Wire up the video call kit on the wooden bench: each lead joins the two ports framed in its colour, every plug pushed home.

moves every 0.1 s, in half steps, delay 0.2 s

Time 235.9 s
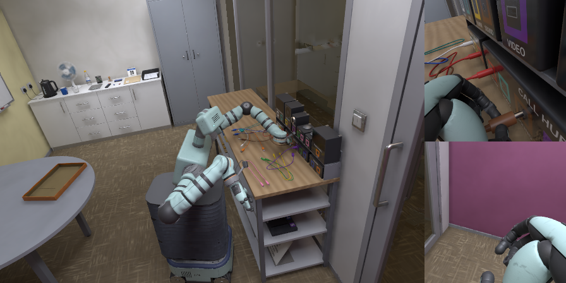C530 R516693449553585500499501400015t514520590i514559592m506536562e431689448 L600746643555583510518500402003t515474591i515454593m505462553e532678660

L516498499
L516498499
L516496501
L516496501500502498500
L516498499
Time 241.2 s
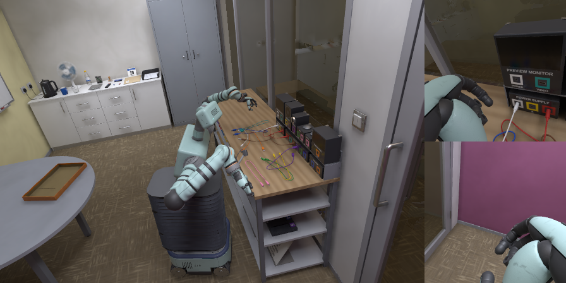C530 R519693474552585502503501400015t514520590i514559592m506536562e434689466 L548693693544585471446500416037t512495595i513426596m505464562e465687728

L494496503500500500500 B486560518
B485564519
B485565520
B484567521
B484568521
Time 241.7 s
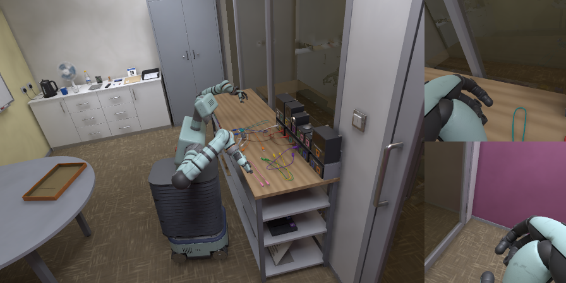C530 R522693514552585506510501400015t514520590i514559592m506536562e438689500 L536693735546585475452500412037t512495595i513426596m505464562e451687763

B484569521
L498498500 B484568521
B484566521
B485564520
B486561518
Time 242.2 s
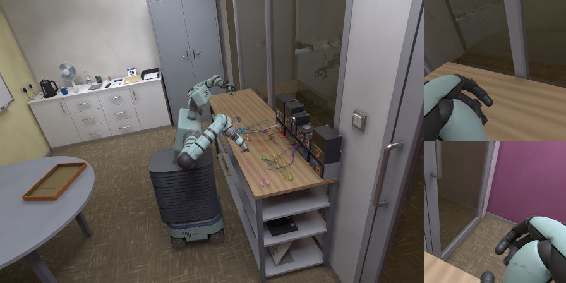C530 R522693561552585510518500402015t514520590i514559592m506536562e439689539 L518693782548585478459500409037t512495595i513426596m505464562e431687802

B487558517
B487554517
B488549515
B490543513
R499500494 B492537511
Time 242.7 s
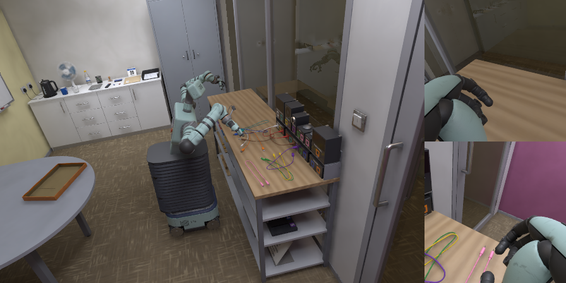C530 R519693602551585513525500403015t514520590i514559592m506536562e438689574 L499694821549585481465499406037t512495595i513426596m505464562e411687836

B493530509
B495524508
B496517506
B498510503
hold
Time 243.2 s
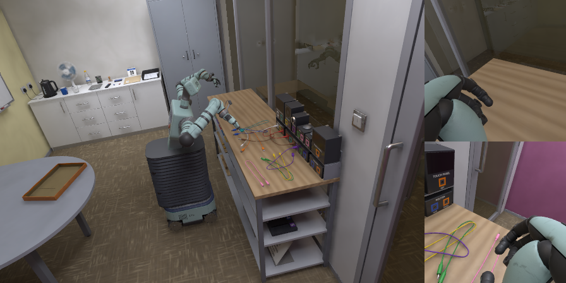C530 R516693622550585515528500404015t514520590i514559592m506536562e436689595 L489693841550585483469500405037t512495595i513426596m505464562e398687855

hold
hold
hold
hold
hold
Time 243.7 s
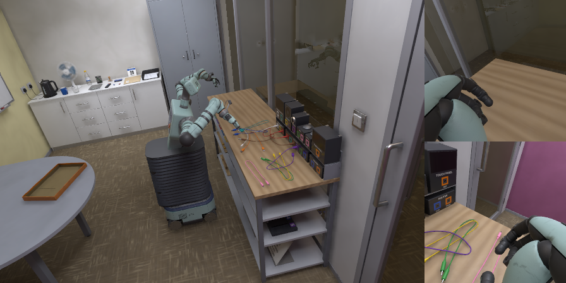C530 R516693624550585516529501404015t514520590i514559592m506536562e435689597 L487693843550585484469500405037t512495595i513426596m505464562e396687858

hold
hold
hold
R502494500500498498500
R512492500497496494500
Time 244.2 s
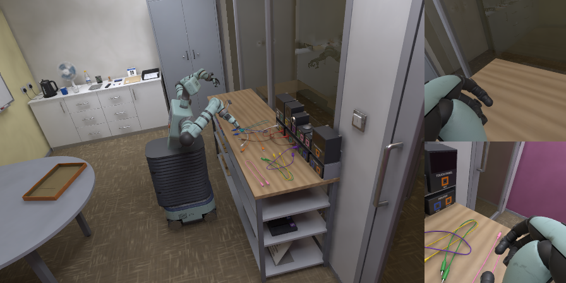C530 R516693624550585515529501404015t514520590i514559592m506536562e435689597 L487693843550585484469500405037t512495595i513426596m505464562e396687858

R525488501494494491500
R537482503492492487500
R548478507491488483500
R559474511490484478500
R569470520489480474500
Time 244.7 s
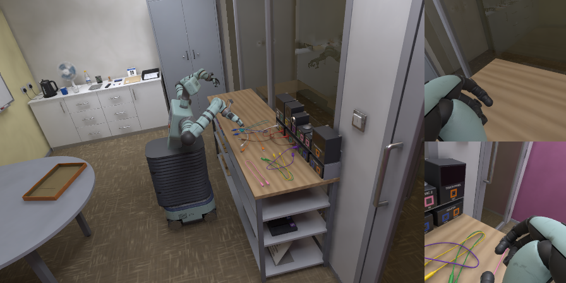C530 R522691625555583514533495406015t514520590i514559592m506536562e438688598 L487693843550585484469500405037t512495595i513426596m505464562e396687858

R575466529489476472500
R581464540488470468500
R583466551489464465500
R579466564492460467500
R574470578494454467500
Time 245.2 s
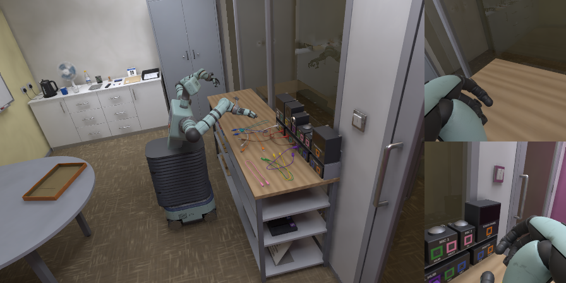C530 R542683631569569519548475416015t514520590i514559592m506536562e445685599 L487693843550585484469500405037t512495595i513426596m505464562e396687858

R566476591496448468500
R554486602497442472500
R541496608497438474500
R525504611496434478500e545484524
R508514606493432485500e544480526
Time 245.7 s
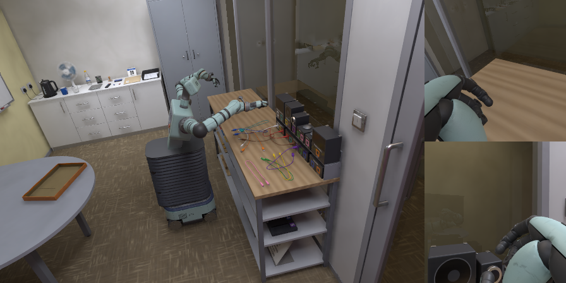C530 R563676655571551548570454445015t514520590i514559592m506536562e456680603 L487693843550585484469500405037t512495595i513426596m505464562e396687858

R494522595490434490500e542480527
R481534585484434493500e540480529
R469548571482432499500e540482531
R458560557477434506500e539484531
R453566540472438513500
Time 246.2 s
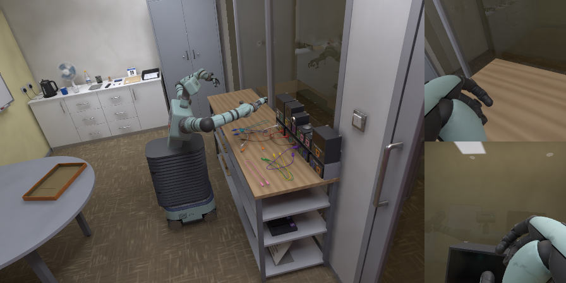C530 R563683686532551580581442505015t514520590i514559592m506536562e467675610 L487693843550585484469500405037t512495595i513426596m505464562e396687858

R447570520468442516500
R446570504467448518500
R447566490465454521500
R451560479465460521500
R456550472467466520500e524486528
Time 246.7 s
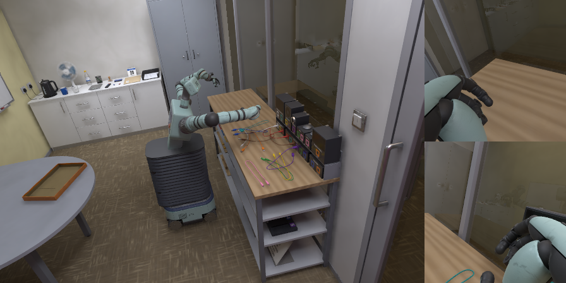C530 R548704693481572567570462560015t514520590i514559592m506536562e475671617 L487693843550585484469500405037t512495595i513426596m505464562e396687858

R463540468469472518500e520482529
R470530469474476515500
R476522472478482512500
R482514479483488509500
R487506486491492504500
